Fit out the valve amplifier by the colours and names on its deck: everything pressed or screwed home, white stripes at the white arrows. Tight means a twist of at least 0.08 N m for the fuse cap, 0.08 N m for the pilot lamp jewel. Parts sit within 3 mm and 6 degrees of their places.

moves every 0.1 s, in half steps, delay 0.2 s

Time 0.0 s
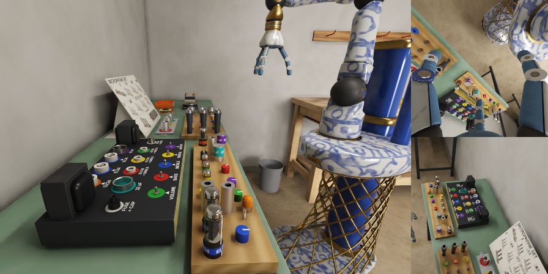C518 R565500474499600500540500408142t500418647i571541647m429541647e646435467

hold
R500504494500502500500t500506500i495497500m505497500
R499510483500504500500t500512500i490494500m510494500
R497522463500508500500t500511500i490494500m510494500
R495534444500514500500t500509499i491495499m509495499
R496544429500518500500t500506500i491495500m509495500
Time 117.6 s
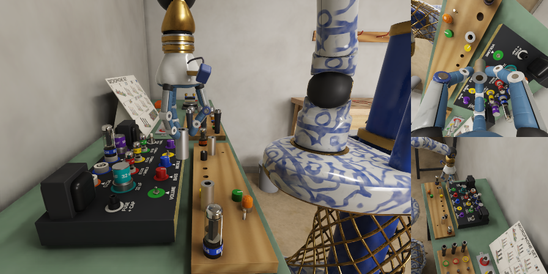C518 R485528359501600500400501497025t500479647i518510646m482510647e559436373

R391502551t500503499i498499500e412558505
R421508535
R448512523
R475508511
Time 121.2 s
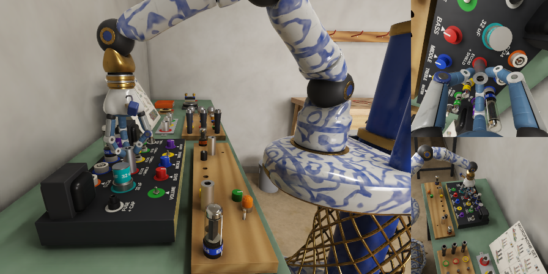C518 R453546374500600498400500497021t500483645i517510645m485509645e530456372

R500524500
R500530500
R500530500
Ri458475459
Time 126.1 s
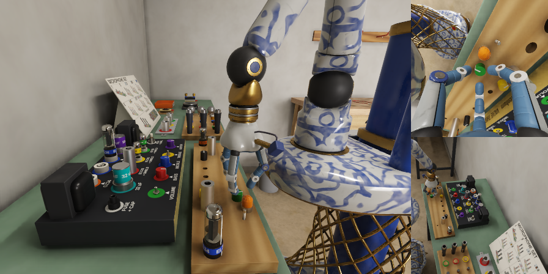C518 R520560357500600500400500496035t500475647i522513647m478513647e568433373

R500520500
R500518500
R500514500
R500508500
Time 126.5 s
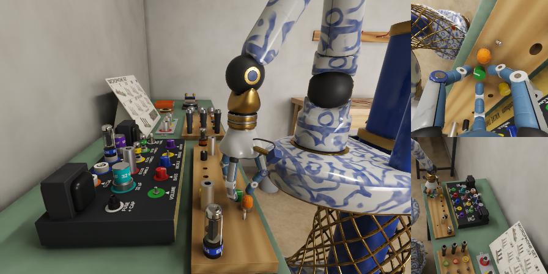C518 R519564357500600500400500496035t500475647i522513647m478513647e566435371

hold
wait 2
Rt500506500i496498500m504497500
hold
Rt500506500i496498500m505497500
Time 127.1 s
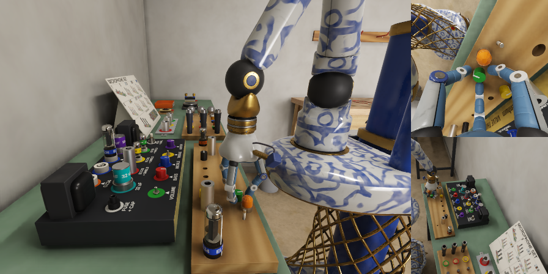C518 R519565357500600500400500496034t500475647i522513647m478513647e564435369

Rt500506500i496497500m505498500
Rt500506500i496497500m505498500
Rt500501500i496497500m501500500
Rt500503498i497498498m504497498
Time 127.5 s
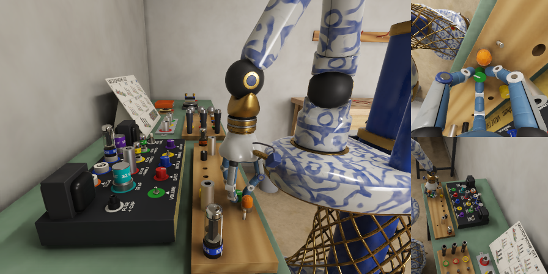C518 R519565357500600500400500496022t500483647i517510647m483510647e564435369

Rt500504498i496498498
Ri497499498
hold
Rm504497498
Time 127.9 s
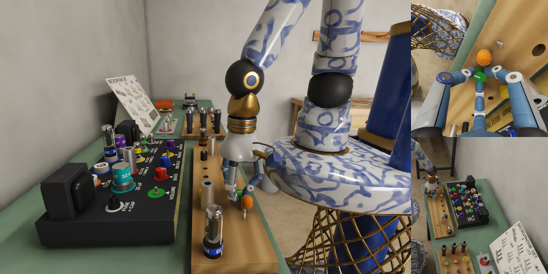C518 R519565357500600500400500496021t500483647i517509647m484510647e564435369

hold
hold
R500484500
R498462499
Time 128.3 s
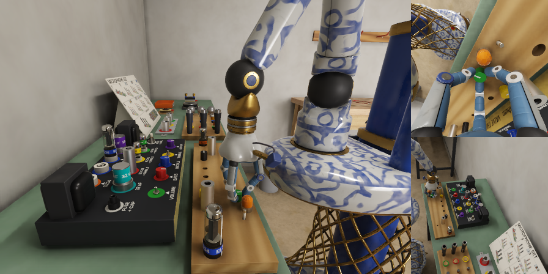C518 R519565357500600500400500496021t500483647i517510647m484510647e564435369

R486436498
R466420495500502500500
R434426489500504500500
R404446483502504501500
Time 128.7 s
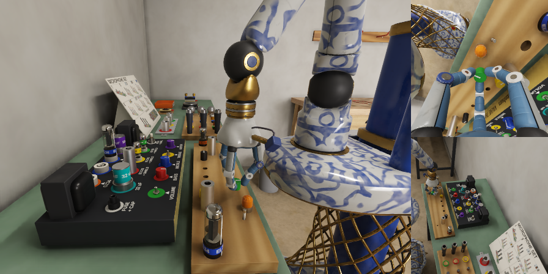C518 R516552356500600499400500497021t500483647i517510647m484510647e570431376

R384472481502504501500
R378492481500506500500
R382504482500506500500e423556447
R390512481e426558455
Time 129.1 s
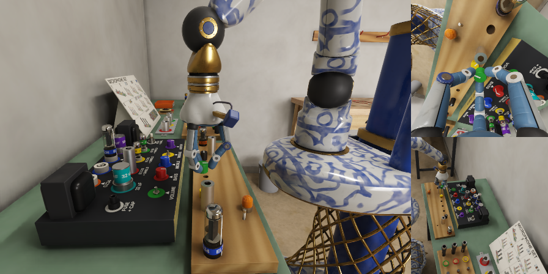C518 R496545353500600500400500500021t500483647i517510647m484510647e563435372

R421524485499502502500e442548471
R452530493
R478520497497502501500
hold
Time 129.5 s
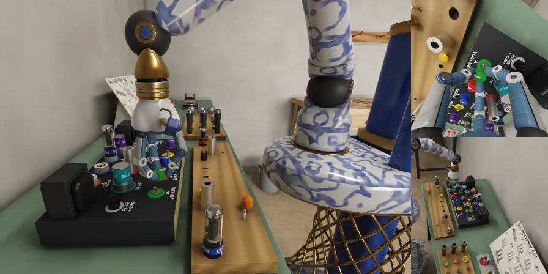C518 R476548350501600501400501502021t500483647i517510647m484510647e548447362

R500500500499500502500
hold
hold
R503504499
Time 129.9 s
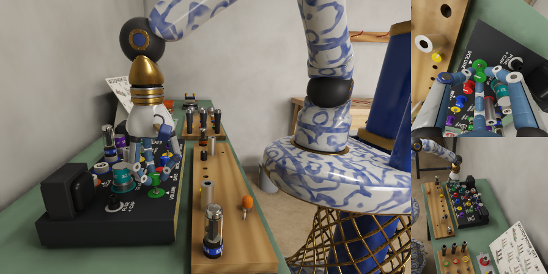C518 R474550349500600500400500503021t500483647i517510647m484510647e545449361

R504508499
R504512499
R502514501
R500518500
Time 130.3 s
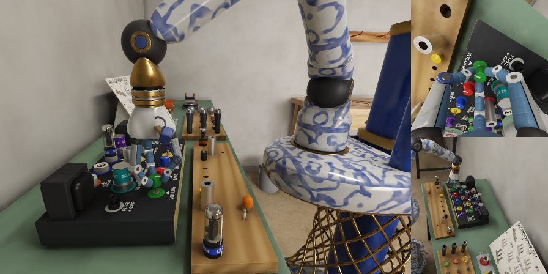C518 R475551349500600500400500503021t500483647i517510647m484510647e545449361

R500520500
R500512500
hold
hold
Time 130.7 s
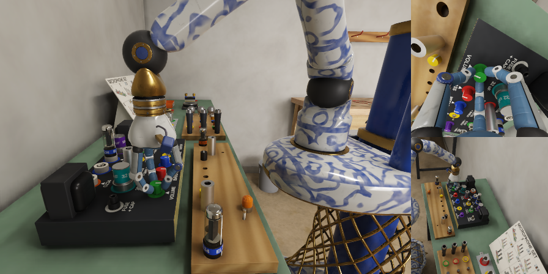C518 R475555349500600500400500503021t500483647i517510647m484510647e544450360

R500502500t500513494i485491492m516490491
Rt500526484i469482477m531481476
Rt500537472i458476459m543475457
Rt500537470i458476456m544474453
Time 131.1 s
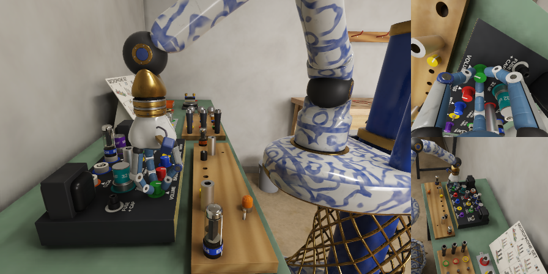C518 R475555349500600500400500503019t500484647i516509646m484510646e544451360

Ri458476457
R500502500t500536472
Rt500535473
Ri458477457
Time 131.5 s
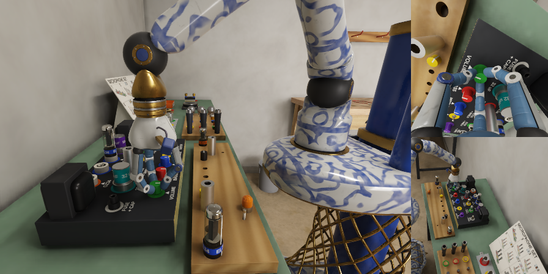C518 R475555349500600500400500503016t500487645i515508645m485510646e544451360

hold
hold
hold
R499502502500504500500
R499502502500508500500
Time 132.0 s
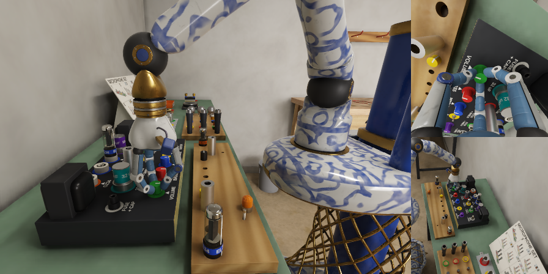C518 R475556349500600500400500503016t500487645i515509645m485510646e544451360

R499510502
R500518500
R500524500
R499530502500500500500t500535472i458476457m543473455
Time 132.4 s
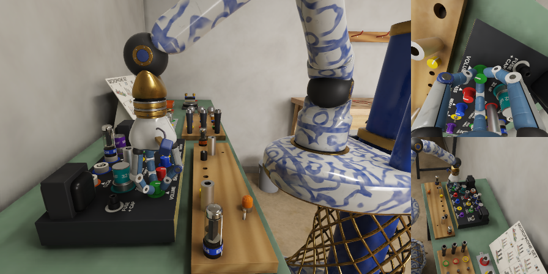C518 R475556349500600500400500506016t500487645i515508645m485510646e544451360

R497526501
hold
hold
R499514502i459477459m543474456
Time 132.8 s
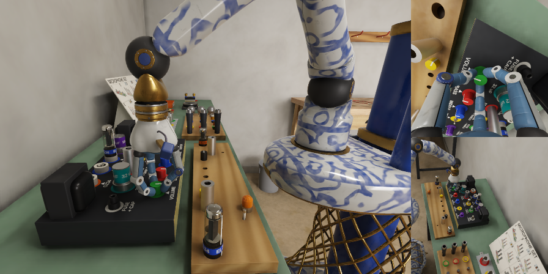C518 R475557349499600500400499506015t500487644i514507644m485510645e544451360

R499506502
R497500501
R497496501
hold
R499496502
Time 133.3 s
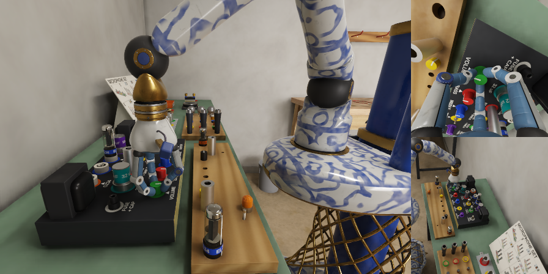C518 R475557349500600500400500507016t500487644i514508644m485510645e544451360

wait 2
Rt500520489i475486483m526484482
Rt500501500i499500500m501500500
Rt500499500i501500500m499500500
Rt500499499m499500500
Rt500499499i500500499m500500499
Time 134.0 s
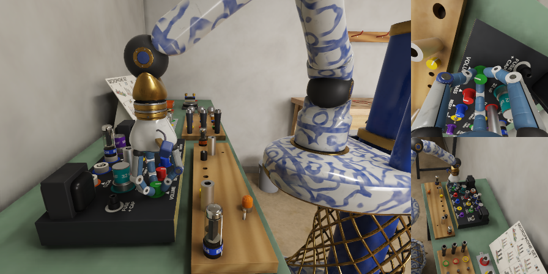C518 R475556349500600500400500506018t500486645i516509646m485511646e544451360

R499500502t500500499
hold
Ri499499499
hold
Rt500502499i498499499
hold
R500492500
R503478499
R515456499500498500500i497499499
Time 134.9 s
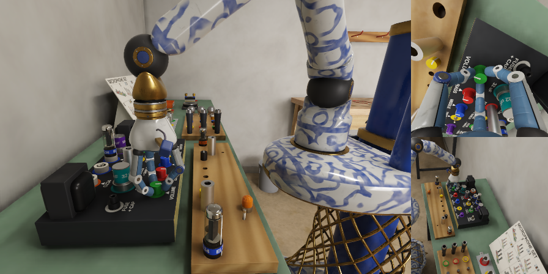C518 R475556349500600500400500506022t500483644i518509645m483512646e544451360

R533432494500496500500t500502499
R554428488500494500500t500498501i500500501m499500500
R573440484501492498500t500495502i502501501m499500501
R585462484501490498500i503502502m498499501e568460522
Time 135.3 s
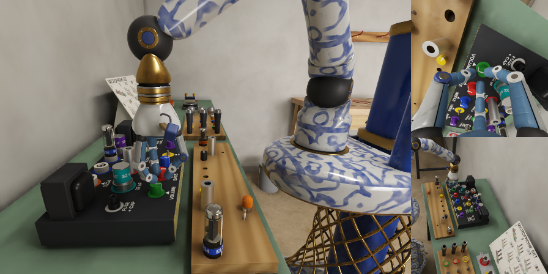C518 R478547349499600500400499505020t500485644i516509645m483512646e549445363

R590488483501490498500t500496502
R590516481501490498500
R588542481501488498500
R588562482501488498500t500499500
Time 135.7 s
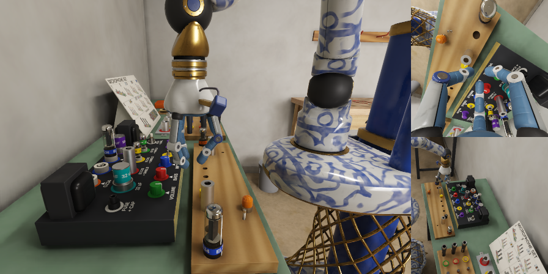C518 R496539345499600500400499498026t500480646i518510646m481511647e564436368

R581576484500492500500
R563572487500494500500
R542550493501494498500
R522528497
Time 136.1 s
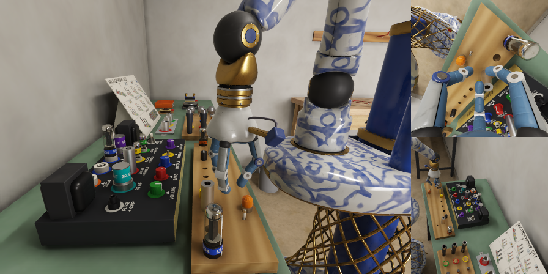C518 R515551341499600500400499490027t500478647i518510647m481511647e570435369

hold
R502502501
hold
hold
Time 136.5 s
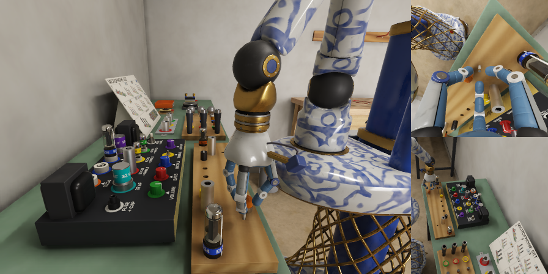C518 R521559340500600500401500488027t500478646i518510647m481511647e569436366

R501504498t500502500i499500500m501499500
R501510498t500510496i487492494m513493494
R500514500t500502500i498499500m502499500
R500518500t500506498i492495496m508495496
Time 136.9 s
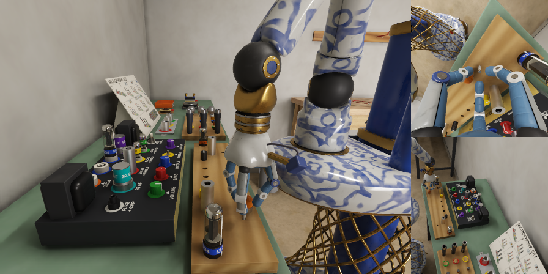C518 R521560340500600500401500488025t500479646i518510647m482510646e569436365

R500518500t500518491i478488485m522487485
R500512500t500501500i498499500m502499500
R500506500t500493504i509506506m491506506
R502504501t500489506m491507506
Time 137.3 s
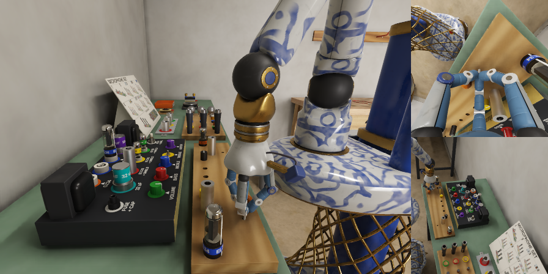C518 R521563340500600500401500488000t500491642i506502641m494502641e567438363

Rt500494503i508505504m493505504
Rt500499500i503502501m497502501
hold
hold
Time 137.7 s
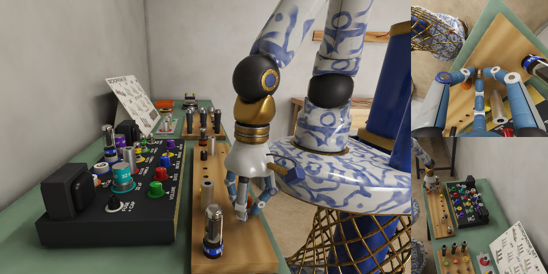C518 R521564340500600500401500488020t500481647i515509647m485509647e567438363

hold
hold
hold
hold
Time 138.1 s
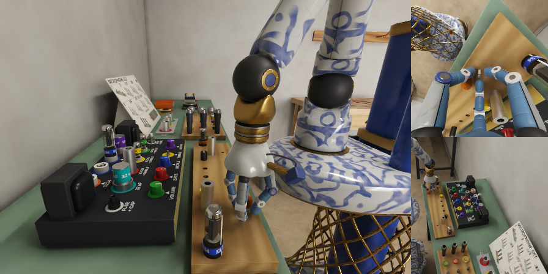C518 R521564340500600500401500488020t500482646i515509647m484509647e567438363

hold
hold
hold
hold
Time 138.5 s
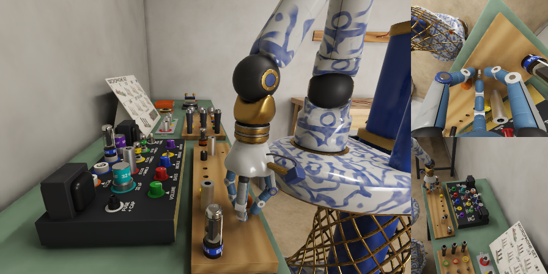C518 R521564340500600500401500488020t500482646i515509647m484509647e567438363

hold
hold
hold
Rt500502500i498498500m502499500
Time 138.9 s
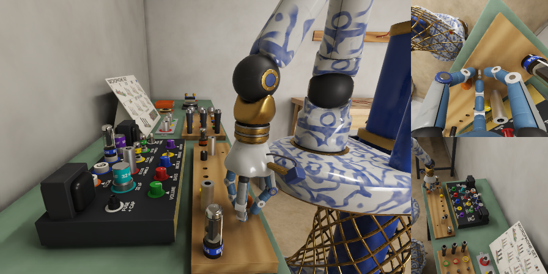C518 R521564340500600500401500488020t500482646i515509647m484509647e567438363

Rt500504500i495497500m505497500
Rt500504500
Rt500504501i495497500m505497500
Rt500504500i495497499m505497499
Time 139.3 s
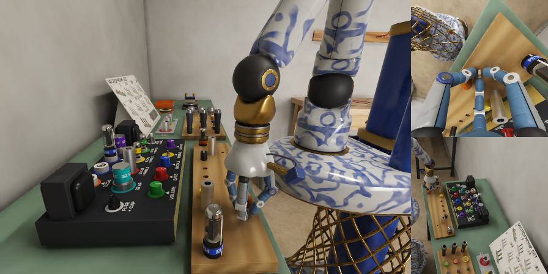C518 R521564340500600500401500488014t500485646i513507647m487508647e567438363

Rt500505500i495497500m505497500
Rt500506500i495497500m505497500
Rt500501499i498499499m502499499
Rt500502498i496498497m504498497
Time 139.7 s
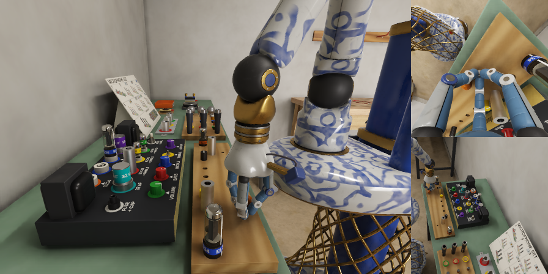C518 R521564340500600500401500488003t500490647i508505648m492505648e567438363

hold
hold
Ri497498498m503498498
hold
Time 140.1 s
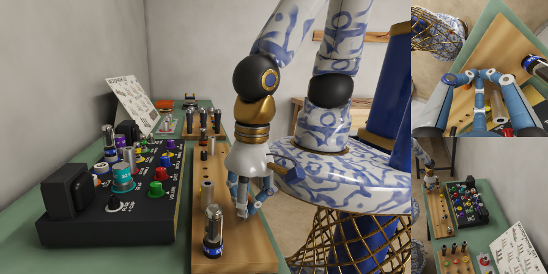C518 R521564340500600500401500488003t500489647i507505647m492505647e567438363

R500498500
R500484500
R497464501
R483438501
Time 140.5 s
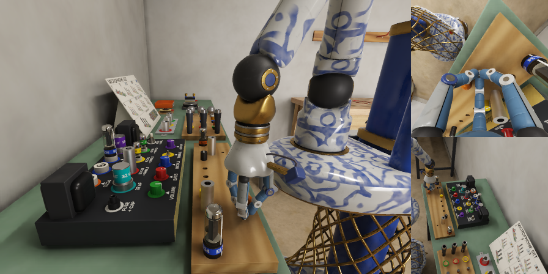C518 R521563340500600500401500488003t500489647i508504647m492505646e568437364

R465418499
R429420498500500500500e498494512
R398436496e471514484
R378464494e444532465
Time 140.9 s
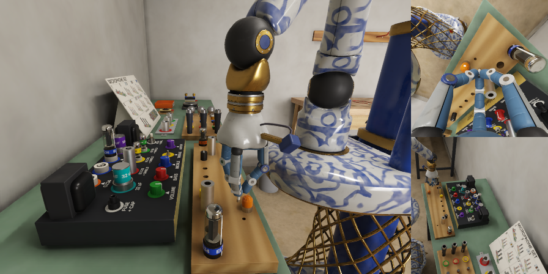C518 R513547340500600500401500488003t500489647i508504647m492505646e570434369

R367486494e423548458
R365498496e414558461
R365502496e409566468
R369502495
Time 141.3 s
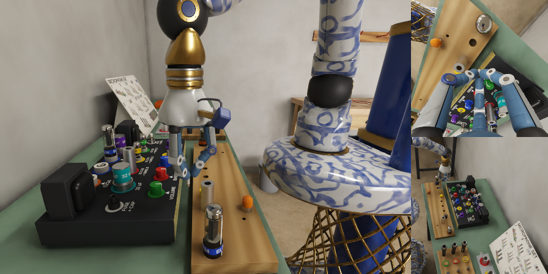C518 R489542339501600500401501488003t500489647i508504647m492505646e560440363

R379502496
R408508499
R442514498
R473508498
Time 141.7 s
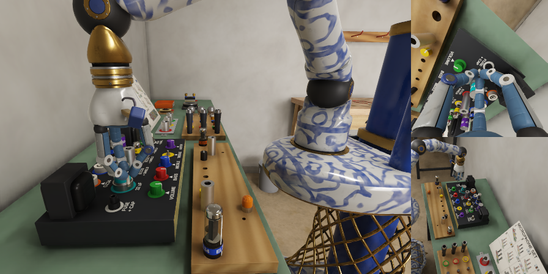C518 R460542338501600501401501488003t500489647i508504647m492505646e536459359

R492502499
hold
R500500500499500502500
hold
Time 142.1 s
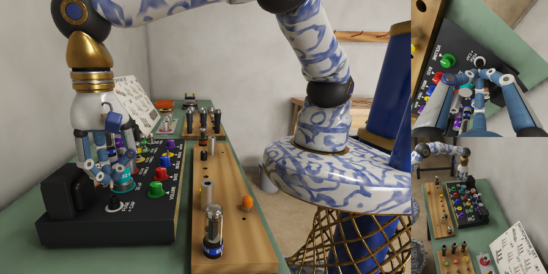C518 R457543337500600500401500488003t500489647i508504647m492505646e533462359

hold
R500506500
R501510498
R501514498
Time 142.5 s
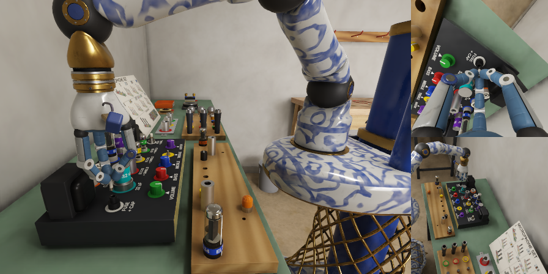C518 R457544337500600500401500488003t500489647i508504647m492505646e534461359

R500516500
R500518500
R500520500
R500522500
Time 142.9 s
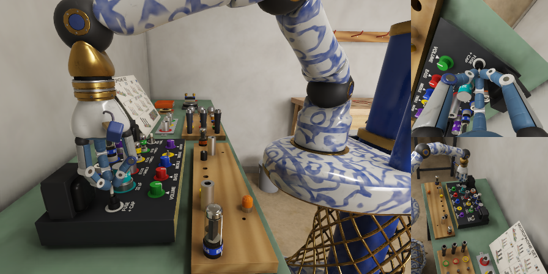C518 R457548337500600500401500488003t500489647i508504647m492505646e533463358

R500522500
R500514500
hold
hold
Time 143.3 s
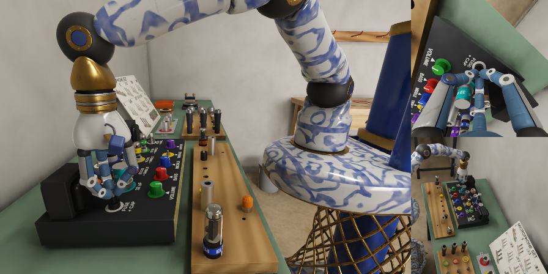C518 R457552337500600500401500488003t500490647i508504647m492505646e532464357

Rt500502499i497499499m502498499
Rt500501500i499500500m501499500
Rt500499500i501500500m499500500
Ri501500500m499501500
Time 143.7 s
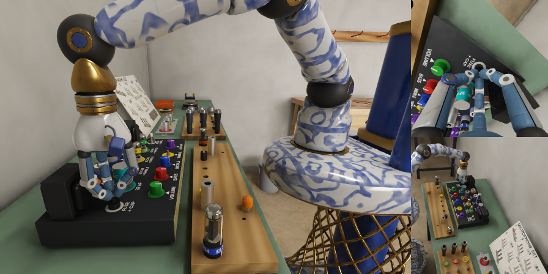C518 R457552337500600500401500488004t500489647i508505647m492505647e532464357

Rt500498500i502501500m498501500
Rt500497500i502502500m498501500
Rt500497500i503502500m497502500
Ri503502500
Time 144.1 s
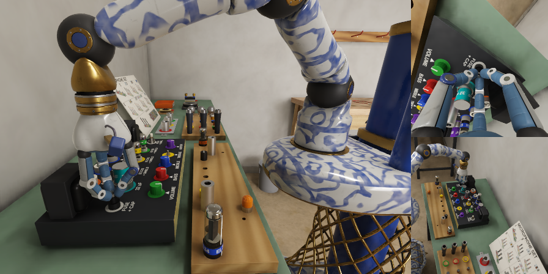C518 R457552337500600500401500488008t500487647i510505647m490506647e532464357

hold
hold
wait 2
R504482501t500495500i505502500m495502500
R514464502500498500500t500490500i509505500m491505500
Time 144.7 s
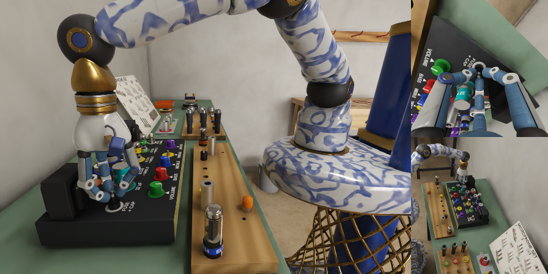C518 R457552337500600500401500488013t500485647i512507647m488507647e532464357

R540452507500490500500
R568452512500484500500
R596468515501478498500t500498500e578426513
R616486517501474498500
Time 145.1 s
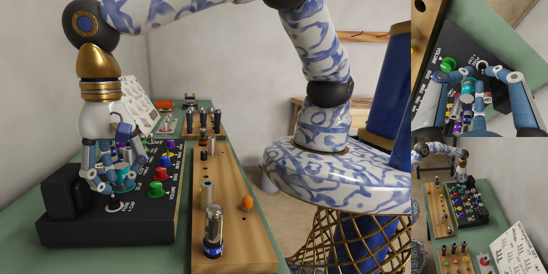C518 R461546338500600500401500485029t500477647i519511647m481511647e536458359

R625496518501472498500
R628500519501472498500
R626506520501472498500
R626516520503470499500
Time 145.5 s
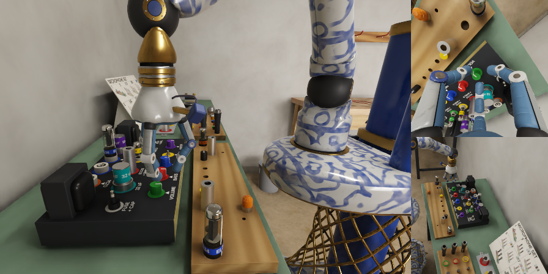C518 R487541342499600499407499464034t500475647i521512647m479512647e558439367

R622540519503472499500
R608564516501476498500
R578560513501482496500
R550544508501488498500
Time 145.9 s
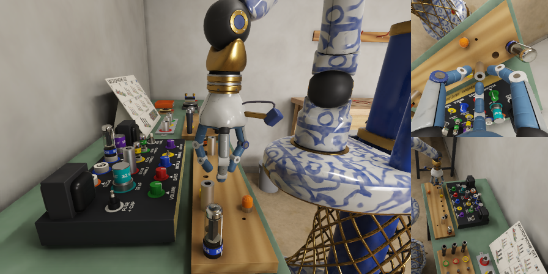C518 R514548346499600500416499446034t500475647i521512647m479512647e570432376

R524522504501494498500
R508506501
R500500500
hold
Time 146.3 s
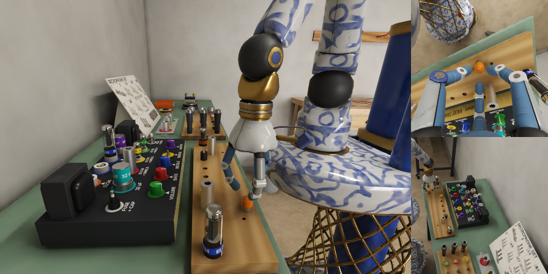C518 R523556347500600500420500440034t500475647i521512647m479512647e570432375

hold
R500508500
R500516500
R498524499
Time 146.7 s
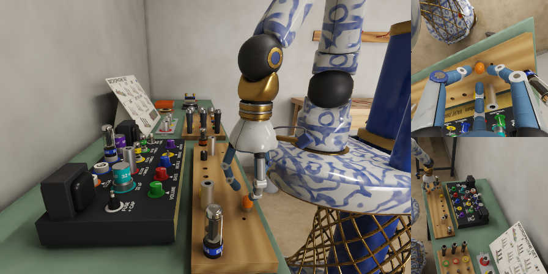C518 R524557347500600500420500440034t500475647i521512647m479512647e570432374

R499528502e488512477
R499526502e490512480
R500520500e492508487
hold
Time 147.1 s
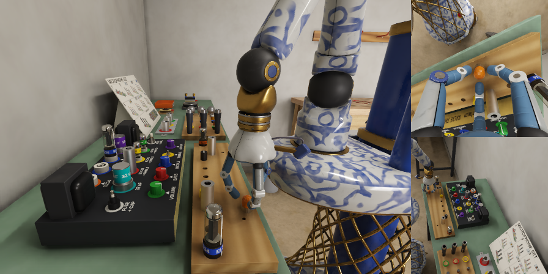C518 R523562347500600500420500440034t500475647i521512647m479512647e567434370

hold
R502500501
hold
Rt500503500i497498500m503498500
